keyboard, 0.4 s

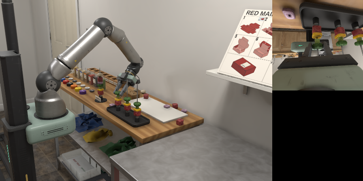R -99 539 1592, -48 67 -57, 77 0 -64, 38. Base. Camera 1532, 0 31 95, 100 0 0

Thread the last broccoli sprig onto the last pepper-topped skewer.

> f6 x3
